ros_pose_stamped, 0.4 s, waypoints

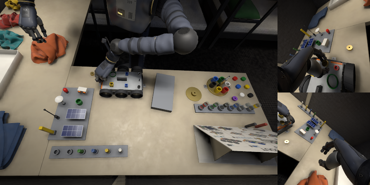R 481 -290 243, 0 0 -100, 91 42 0, 25, tips 15 27 124, 24 67 125, 6 67 125, -10 40 66, -21 39 59. L 474 32 79, -1 0 -100, -89 45 1, 28, tips 16 -26 124, 24 -69 125, 6 -68 125, -10 -43 56, -22 -42 51. Base. Camera 806 360 744, -44 -14 -89, -41 91 6
right_pose: {position: {x: 0.4814, y: -0.2900, z: 0.2431}, orientation: {x: -0.538, y: -0.843, z: 0.000, w: 0.003}}
right_gripper: {position: 0.0253}
right_thumb: {thumb_x: 0.0148, thumb_y: 0.0270, thumb_z: 0.1239}
right_index: {index_x: 0.0237, index_y: 0.0673, index_z: 0.1250}
right_middle: {middle_x: 0.0063, middle_y: 0.0672, middle_z: 0.1251}
right_ring: {ring_x: -0.0097, ring_y: 0.0398, ring_z: 0.0660}
right_little: {little_x: -0.0214, little_y: 0.0388, little_z: 0.0594}
left_pose: {position: {x: 0.4743, y: 0.0322, z: 0.0792}, orientation: {x: 0.524, y: -0.852, z: -0.003, w: 0.002}}
left_gripper: {position: 0.0276}
left_thumb: {thumb_x: 0.0156, thumb_y: -0.0258, thumb_z: 0.1240}
left_index: {index_x: 0.0237, index_y: -0.0686, index_z: 0.1250}
left_middle: {middle_x: 0.0062, middle_y: -0.0683, middle_z: 0.1247}
left_ring: {ring_x: -0.0105, ring_y: -0.0433, ring_z: 0.0557}
left_little: {little_x: -0.0219, little_y: -0.0417, little_z: 0.0512}
base: {forward: 0.0000, left: 0.0000, turn_left: 0.000}

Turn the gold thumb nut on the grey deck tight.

right_pose: {position: {x: 0.4815, y: -0.2910, z: 0.2427}, orientation: {x: -0.538, y: -0.843, z: -0.001, w: 0.003}}
right_gripper: {position: 0.0250}
right_thumb: {thumb_x: 0.0149, thumb_y: 0.0273, thumb_z: 0.1239}
right_index: {index_x: 0.0237, index_y: 0.0669, index_z: 0.1250}
right_middle: {middle_x: 0.0062, middle_y: 0.0673, middle_z: 0.1251}
right_ring: {ring_x: -0.0097, ring_y: 0.0399, ring_z: 0.0661}
right_little: {little_x: -0.0210, little_y: 0.0392, little_z: 0.0595}
left_pose: {position: {x: 0.4759, y: 0.0313, z: 0.0790}, orientation: {x: 0.812, y: -0.583, z: -0.001, w: -0.002}}
left_gripper: {position: 0.0311}
left_thumb: {thumb_x: 0.0156, thumb_y: -0.0239, thumb_z: 0.1239}
left_index: {index_x: 0.0237, index_y: -0.0691, index_z: 0.1250}
left_middle: {middle_x: 0.0062, middle_y: -0.0698, middle_z: 0.1247}
left_ring: {ring_x: -0.0104, ring_y: -0.0412, ring_z: 0.0629}
left_little: {little_x: -0.0208, little_y: -0.0392, little_z: 0.0576}
